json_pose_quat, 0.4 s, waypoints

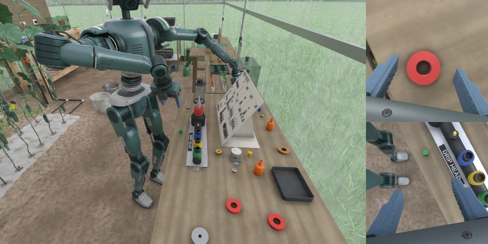R 382 -173 253, -6 42 -90, 99 16 1, 66. L 533 530 52, 42 -8 -90, -18 -98 1, 76. Base. Camera 790 -781 648, -41 72 -56, 87 49 -1
{"right": {"position": [0.382, -0.173, 0.253], "rotation": [0.166, -0.632, -0.743, -0.145], "gripper": 0.066}, "left": {"position": [0.533, 0.530, 0.052], "rotation": [0.024, 0.972, -0.089, 0.218], "gripper": 0.076}, "base": [0.000, 0.000, 0.000]}

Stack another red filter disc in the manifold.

{"right": {"position": [0.381, -0.174, 0.253], "rotation": [0.166, -0.632, -0.743, -0.146]}, "left": {"position": [0.534, 0.531, 0.038], "rotation": [0.022, 0.971, -0.089, 0.221]}}
